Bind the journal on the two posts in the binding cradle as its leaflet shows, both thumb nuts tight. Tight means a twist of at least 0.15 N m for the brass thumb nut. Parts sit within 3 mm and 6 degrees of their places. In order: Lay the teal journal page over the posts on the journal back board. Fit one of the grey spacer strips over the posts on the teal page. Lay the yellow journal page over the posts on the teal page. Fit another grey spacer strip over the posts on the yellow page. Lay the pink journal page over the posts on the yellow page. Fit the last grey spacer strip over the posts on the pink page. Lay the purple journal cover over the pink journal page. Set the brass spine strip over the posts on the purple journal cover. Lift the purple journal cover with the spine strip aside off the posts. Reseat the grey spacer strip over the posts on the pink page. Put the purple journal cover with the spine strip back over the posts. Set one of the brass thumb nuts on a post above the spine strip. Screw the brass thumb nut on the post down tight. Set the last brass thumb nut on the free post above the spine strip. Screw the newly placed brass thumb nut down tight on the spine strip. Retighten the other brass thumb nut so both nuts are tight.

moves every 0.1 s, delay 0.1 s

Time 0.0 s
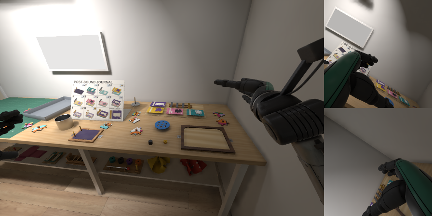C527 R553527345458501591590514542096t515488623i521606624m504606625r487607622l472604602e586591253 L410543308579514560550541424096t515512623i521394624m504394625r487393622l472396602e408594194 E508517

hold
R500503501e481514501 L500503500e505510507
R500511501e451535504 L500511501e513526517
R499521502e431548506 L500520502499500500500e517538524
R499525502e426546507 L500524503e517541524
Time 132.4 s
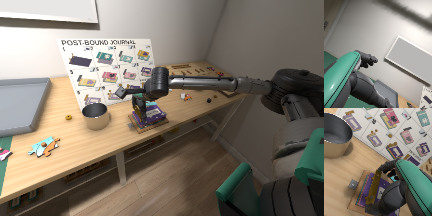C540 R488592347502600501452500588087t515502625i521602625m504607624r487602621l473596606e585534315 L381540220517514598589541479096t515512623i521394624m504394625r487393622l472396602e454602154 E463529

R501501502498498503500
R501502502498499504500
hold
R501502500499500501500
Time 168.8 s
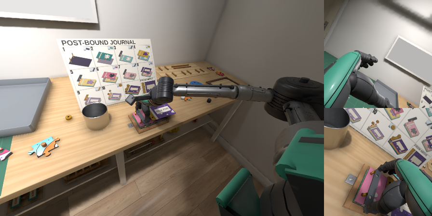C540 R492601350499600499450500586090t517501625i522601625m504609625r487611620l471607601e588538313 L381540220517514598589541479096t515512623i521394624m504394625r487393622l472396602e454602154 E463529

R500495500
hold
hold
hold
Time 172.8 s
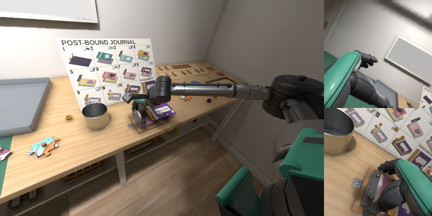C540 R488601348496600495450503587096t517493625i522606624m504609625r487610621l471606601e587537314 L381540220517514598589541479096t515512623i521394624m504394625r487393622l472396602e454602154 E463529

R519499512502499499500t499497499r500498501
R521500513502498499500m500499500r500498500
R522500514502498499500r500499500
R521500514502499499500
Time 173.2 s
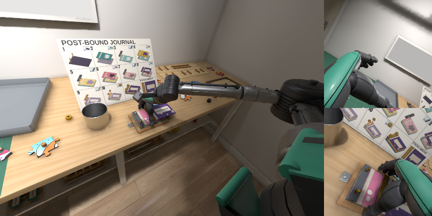C540 R496601353497600497448501586096t515489623i521606624m504607625r487607621l472604602e591538311 L381540220517514598589541479096t515512623i521394624m504394625r487393622l472396602e454602154 E463529

R519499512502499499500
R517499511502499498500
R514500509501499499500
R509500506
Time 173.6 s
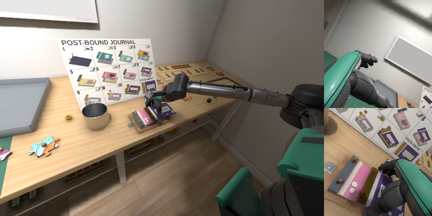C540 R504600359499600500447500585096t515488623i521606624m504607625r487607621l472604602e596538307 L381540220517514598589541479096t515512623i521394624m504394625r487393622l472396602e454602154 E463529

R505500503
hold
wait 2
Rt500505501i500490501m500494500r500494500l500496502
Rt500510501m500488500r500488500l500492504
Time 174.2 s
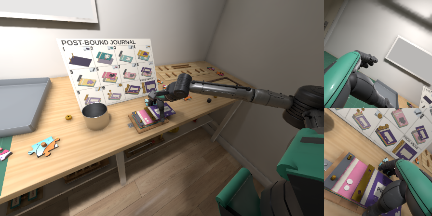C540 R506601360499600500447500585096t515488623i521606624m504607625r487607621l472604602e598538305 L381540220517514598589541479096t515512623i521394624m504394625r487393622l472396602e454602154 E463529

Rt500508501i500492501m500489500l500492504
Rt500506500i500498500m500494500
Rt500506501i499494501m500500501r500499500l500495502
Rt500516502i499490501m500498500r500497501
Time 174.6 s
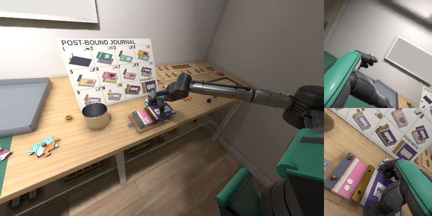C540 R506601360499600500447500585087t516495624i521597625m504597625r487597621l472596606e598538305 L381540220517514598589541479096t515512623i521394624m504394625r487393622l472396602e454602154 E463529

Rt500524502i499486501m500495500r500496501
Rt500522502i500487501r500497501
Ri500486501m500495500l500499501
Rt499520501i500487501
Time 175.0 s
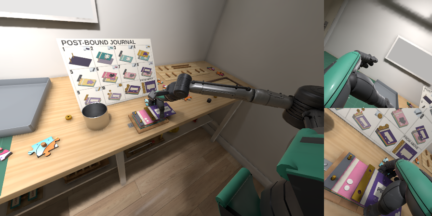C540 R506601360499600500447500585085t516497624i521596625m504596625r487596622l472593607e598538305 L381540220517514598589541479096t515512623i521394624m504394625r487393622l472396602e454602154 E463529

Rr500498500
hold
hold
hold
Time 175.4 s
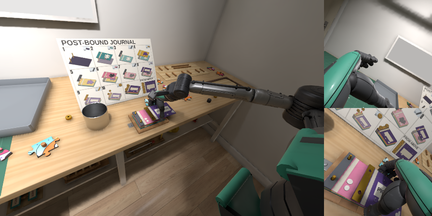C540 R506601360499600500447500585085t515496624i521596625m504596625r487597622l472592608e598538305 L381540220517514598589541479096t515512623i521394624m504394625r487393622l472396602e454602154 E463529

Rt500518501i500488501m500496500
R500499500
hold
Rt501517502i500489501
hold
Rt501516502
R500498499t500517501
R499493498t500519501i500488501
R496487497t500520501
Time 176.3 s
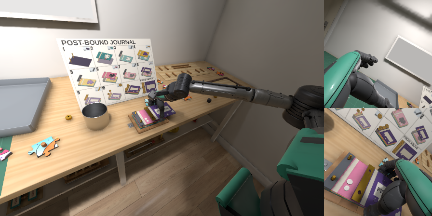C540 R506600360499600500447500585085t515496624i521596625m504596625r487597621l472592608e598538305 L381540220517514598589541479096t515512623i521394624m504394625r487393622l472396602e454602154 E463529

R492485496
R489487494500499499500t500518501i500489501
R486492491
R483496489499499500500t500516501
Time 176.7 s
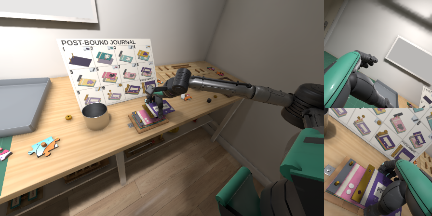C540 R503595358500600500446500584085t515496624i521596625m504596625r487597621l472592608e596537306 L381540220517514598589541479096t515512623i521394624m504394625r487393622l472396602e454602154 E463529

R482499488t500516502i500490501m500497500
R484500489499499500500t500515502
R487500492t500514502i499491501
R491499494t500516501i499490501
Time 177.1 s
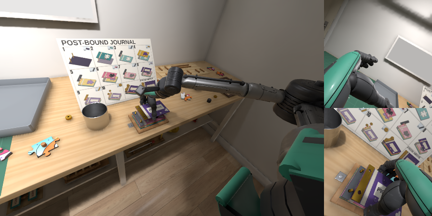C540 R496595353500600499445501584085t515496624i521596625m504596625r487597621l472592608e592537310 L381540220517514598589541479096t515512623i521394624m504394625r487393622l472396602e454602154 E463529

R495499497t500518501i500489501
Rt500520501i500488501m500496500
R500500500t500519501
Rt500517502i500489501
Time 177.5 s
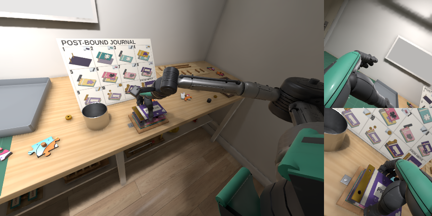C540 R493595352500600498445501584085t515496624i521596625m504596625r487597621l472592608e591537311 L381540220517514598589541479096t515512623i521394624m504394625r487393622l472396602e454602154 E463529

Rt500516502i500490501m500497500
R501501500t500515502
R502502501t500516501r501498500
Rt500519501i500488501m500496500
R501501500t500520501r500497500
R500502500
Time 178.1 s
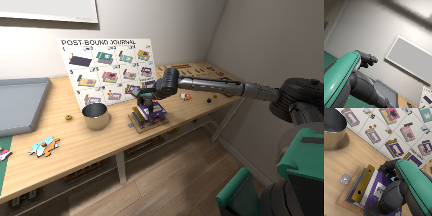C540 R494595352500600498445501584085t515496624i521596625m504596625r488597621l472592608e591537311 L381540220517514598589541479096t515512623i521394624m504394625r487393622l472396602e454602154 E463529

R500504500t500518501
R500506500e499497501
R500506500t500517502i499489501m500497500
R500505500t500516502i499490501
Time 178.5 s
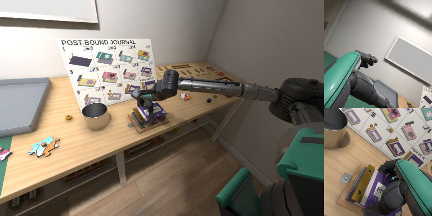C540 R494597352500600498445501584085t515496624i521596625m504596625r487596621l472592608e591537311 L381540220517514598589541479096t515512623i521394624m504394625r487393622l472396602e454602154 E463529

R500506500t500515502i500491501
R500505500i500490501
R500505499t500519501i500489501
R500504499t500520501m500496500
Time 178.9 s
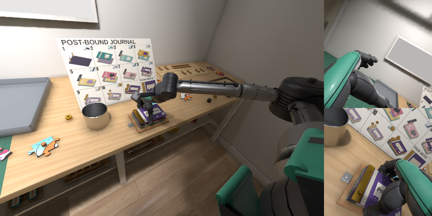C540 R494599352500600498445501584085t515496624i521596625m504596625r487596621l472592608e590537311 L381540220517514598589541479096t515512623i521394624m504394625r487393622l472396602e454602154 E463529

Ri500488501
Rt500518501
Ri500489501
Rt500515501i500490501m500497500
Rt500507501i500496501m500499500r500499500
Rt500500501i500501500m500501500r500501500
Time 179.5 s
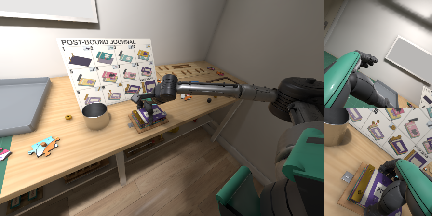C540 R494600352500600499445501584085t515496624i521596625m504596625r487596621l472592608e590537312 L381540220517514598589541479096t515512623i521394624m504394625r487393622l472396602e454602154 E463529

Rt500499500m500501500l500501500
Rt500499500i500501500m500502500r500502500l500502499
Rt500498500i500502500m500502500r500503500l500503499
Rt500497500i500504500m500504500r500504500l500505498
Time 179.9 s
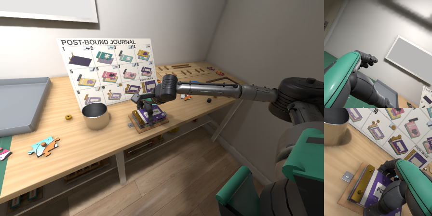C540 R494600352500600498445501584089t515494624i521598625m504598625r487598621l472592608e590537312 L381540220517514598589541479096t515512623i521394624m504394625r487393622l472396602e454602154 E463529

Rt500494499i500508499m500508500r500506500l499512494
Ri500506499r500505500l500510495
Rr500505500
Rl500505497
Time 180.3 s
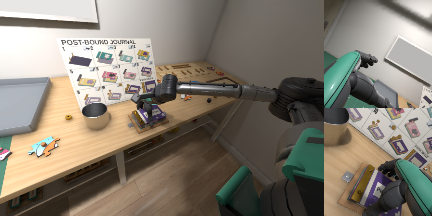C540 R494600352500600498445501584096t515489623i521605624m504605625r487604621l472600605e590537312 L381540220517514598589541479096t515512623i521394624m504394625r487393622l472396602e454602154 E463529

Rl500502499
hold
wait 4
R500492500
R500482500
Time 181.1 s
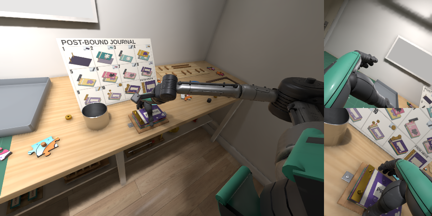C540 R494600352500600498445501584096t515487623i521606624m504606625r487607621l472604602e590537312 L381540220517514598589541479096t515512623i521394624m504394625r487393622l472396602e454602154 E463529

R503468502
R507457505501501500500
R519461512504505501500
R533475520507508502500
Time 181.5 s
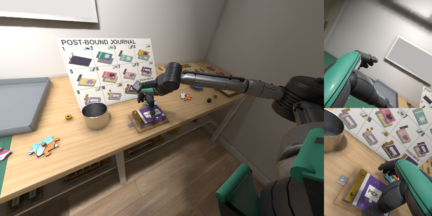C540 R495588353500600499446501584096t515487623i521606624m504606625r487607621l472604602e592535310 L381540220517514598589541479096t515512623i521394624m504394625r487393622l472396602e454602154 E463529

R543489526509511502500
R547496528510512502500
R547499528510512501500
R547500529510511501500
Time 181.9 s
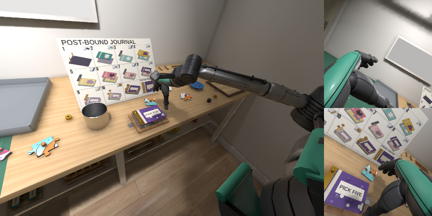C540 R511581363497599511458489590096t515487623i521606624m504606625r487607621l472604602e602537301 L381540220517514598589541479096t515512623i521394624m504394625r487393622l472396602e454602154 E463529

R547500529510511502500
R547500528510512502500e515505479
R547500528509512502500e512506482
R547500529508512501500e510505485
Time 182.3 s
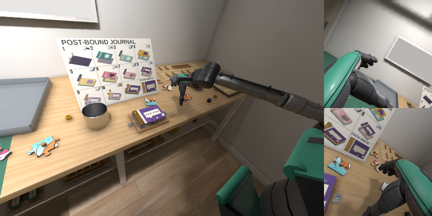C540 R531581376498597526474475593096t515487623i521606624m504606625r487607621l472604602e609539291 L381540220517514598589541479096t515512623i521394624m504394625r487393622l472396602e454602154 E463529

R547499530506512501500e507502489
R547500530504512502500e504501494
R547501530501512502500e501501499
R547500530498512502500e498500504
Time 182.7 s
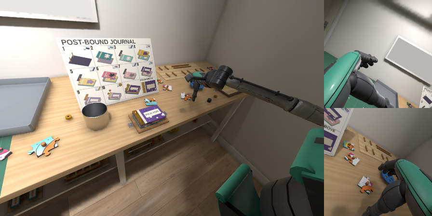C540 R551581388501594534491466594096t515487623i521606624m504606625r487607621l472604602e612540286 L381540220517514598589541479096t515512623i521394624m504394625r487393622l472396602e454602154 E463529

R546500531495512502500e495499510
R547499532492512502500
R547499532490512502500
R547499532489512502500
